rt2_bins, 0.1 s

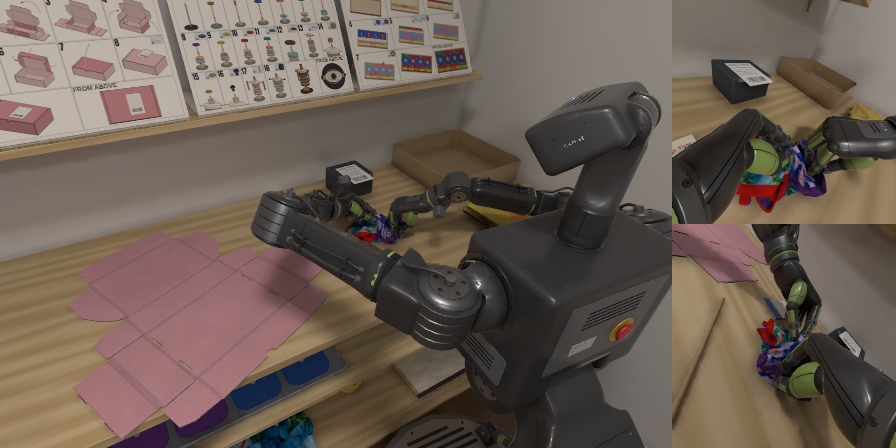R 523 -19 769, 13 13 -98, 71 68 18, 0, tips 16 37 125, 23 49 125, 2 48 126, -13 47 122, -27 49 109. L 569 34 803, -31 -76 -57, -93 38 0, 0, tips 16 -41 123, 24 -52 126, 6 -49 123, -9 -37 59, -21 -38 54. Base. Camera -291 546 1466, 75 -34 -57, -40 -91 2

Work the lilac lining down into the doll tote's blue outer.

0 128 128 130 130 125 128 255 128 128 128 128 128 128 128 128 128 128 128 128 128 128 128 128 128 128 128 128 128 254 128 128 128 128 128 128 128 128 128 128 128 128 128 128 128 128 128 128
